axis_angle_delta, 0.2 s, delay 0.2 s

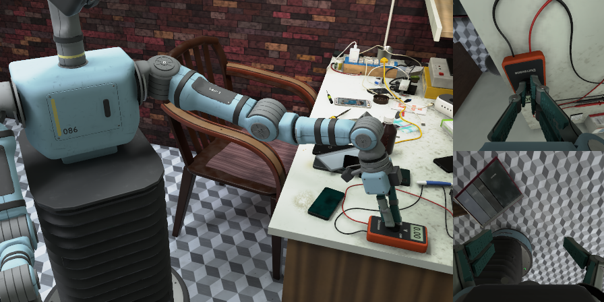R 453 -213 651, 0 0 -100, 0 -100 0, 120. L 520 591 784, 28 26 -93, -57 82 6, 7. Camera 1095 -143 1476, -76 39 -51, 45 89 1

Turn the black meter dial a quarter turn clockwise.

right position: 0.1 0.0 0.0; rotation: -0.50 0.87 0.00 0.1
left position: 0.0 0.2 -0.4; rotation: 0.27 0.26 -0.93 18.8; gripper: 0.5
